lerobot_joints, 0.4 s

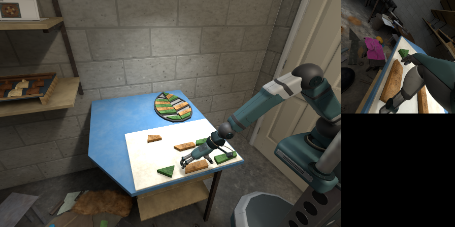R joints -75 39 102 2 -8, 207 590 31, 8 -1 -100, 15 99 0, 96, tips 15 -29 114, 21 122 114, 4 122 115. Torso joints 567. Base. Camera -293 918 711, 79 -28 -54, -32 -95 2
{"j1.pos": -75.1, "j2.pos": 38.8, "j3.pos": 102.0, "j4.pos": 1.8, "j5.pos": -7.6, "grip.pos": 100, "thumb_x.pos": 14.8, "thumb_y.pos": -28.7, "thumb_z.pos": 113.6, "index_x.pos": 21.2, "index_y.pos": 121.5, "index_z.pos": 113.9, "middle_x.pos": 3.7, "middle_y.pos": 122.3, "middle_z.pos": 115.0, "t1.pos": 566.8, "forward.pos": 0.0, "left.pos": 0.0, "turn_left.pos": 0.0}

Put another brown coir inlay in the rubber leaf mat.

{"j1.pos": -75.1, "j2.pos": 39.8, "j3.pos": 101.6, "j4.pos": 1.6, "j5.pos": -7.3, "grip.pos": 100, "thumb_x.pos": 14.8, "thumb_y.pos": -26.8, "thumb_z.pos": 114.5, "index_x.pos": 21.2, "index_y.pos": 119.1, "index_z.pos": 115.9, "middle_x.pos": 3.8, "middle_y.pos": 119.4, "middle_z.pos": 117.0, "t1.pos": 566.8, "forward.pos": -0.1, "left.pos": 0.0, "turn_left.pos": 0.0}
